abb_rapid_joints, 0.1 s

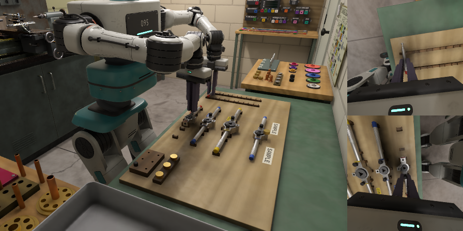R joints 86 5 -94 106 -95 87 26, 319 51 67, 0 0 -100, -97 25 0, 12. L joints 86 82 -102 133 -101 79 -37, 304 326 36, 0 0 -100, 100 2 0, 11. Torso joints 361. Base. Camera 656 -789 483, -40 80 -45, 89 45 0
T_ROB_R: MoveAbsJ [86.3,4.8,-94.0,106.2,-94.9,86.8,26.1], vmax, fine, tool0;
T_ROB_R: g_MoveTo 11.5;
T_ROB_L: MoveAbsJ [85.5,82.5,-101.6,133.4,-101.4,78.9,-36.8], vmax, fine, tool0;
T_ROB_L: g_MoveTo 11.1;
Set_torso [361.0];
Set_base [0.0,0.0,0.0];

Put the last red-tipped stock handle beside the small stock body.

T_ROB_R: MoveAbsJ [86.1,4.8,-94.2,106.2,-95.2,86.7,27.0], vmax, fine, tool0;
T_ROB_R: g_MoveTo 21.5;
T_ROB_L: g_MoveTo 0.0;
Set_base [-0.1,0.0,0.0];
